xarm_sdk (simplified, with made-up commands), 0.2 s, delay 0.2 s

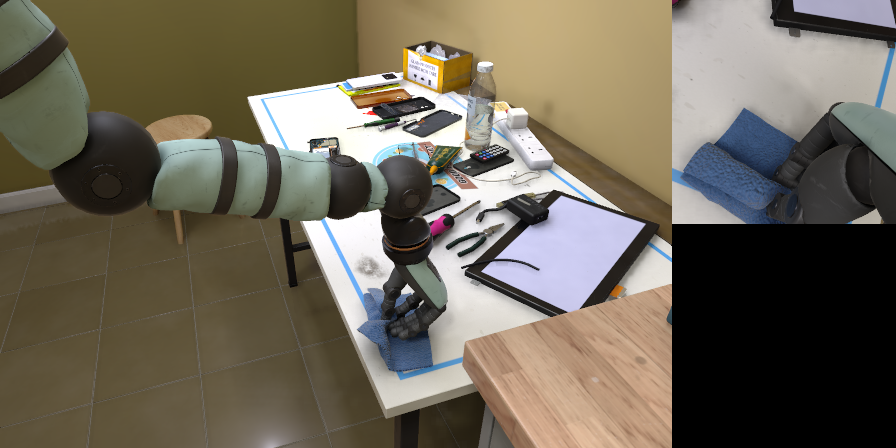R 439 38 23, -50 9 -86, 85 -14 -50, 0, tips 14 39 125, 21 50 125, 5 49 126, -11 47 122, -28 48 110. Camera 229 -483 586, 20 80 -57, 96 -29 -6
arm.set_servo_cartesian([439.4, 38.2, 23.3, -149.8, -0.1, 80.4])
arm.set_gripper_position(0)
arm.move_thumb(13.9, 38.7, 124.6)
arm.move_index(20.6, 49.7, 125.2)
arm.move_middle(5.0, 48.6, 126.3)
arm.move_ring(-10.8, 47.3, 122.1)
arm.move_little(-28.3, 48.4, 109.5)

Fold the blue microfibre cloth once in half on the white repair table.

arm.set_servo_cartesian([441.0, 38.0, 22.1, -148.1, 0.1, 80.4])
arm.move_thumb(16.7, 55.6, 118.4)
arm.move_index(19.6, 40.6, 121.3)
arm.move_middle(5.0, 42.6, 123.2)
arm.move_ring(-10.3, 47.3, 122.1)
arm.move_little(-28.8, 48.3, 109.5)
